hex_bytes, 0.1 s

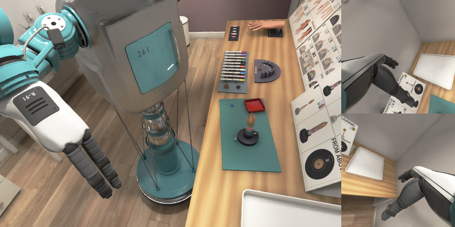R -163 265 173, 0 100 0, 71 -1 -71, 96, tips 15 -12 123, 21 106 124, 4 106 125. L 231 133 365, 0 100 0, -70 0 71, 96, tips 15 12 123, 23 -106 124, 6 -106 125. Base. Camera 719, -10 71 69, 99 14 0

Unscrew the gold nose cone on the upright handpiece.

89080385E8078468000008008398138007DA80D8007ED8067D48388967FF80188E10E8007BA80680685A807800847800800800800
